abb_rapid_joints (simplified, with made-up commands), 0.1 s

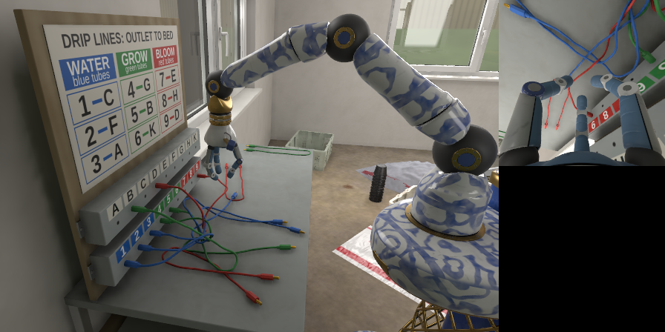R joints 36 45 5 73 -4 62 -13, 539 -310 139, 2 0 -100, 95 -32 1, 33, tips 0 -25 147, 21 12 147, -21 12 147. Torso joints 513. Base. Camera 608 530 529, -16 -90 -40, -98 18 0
MoveAbsJ [36.4,44.9,5.3,72.5,-3.6,62.0,-12.5], v10, fine, tool0;
g_MoveTo 32.9;
Set_thumb [0.0,-24.6,146.8];
Set_index [21.2,12.0,146.5];
Set_middle [-21.1,12.2,146.7];
Set_torso [512.8];
Set_base [0.0,0.0,0.0];

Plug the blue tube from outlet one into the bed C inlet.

MoveAbsJ [40.1,48.5,3.8,68.7,-3.0,63.0,-13.7], v300, fine, tool0;
g_MoveTo 33.1;
Set_thumb [0.0,-24.7,146.8];
Set_index [21.4,11.9,146.5];
Set_middle [-20.6,12.6,146.6];
Set_base [0.2,0.0,0.0];
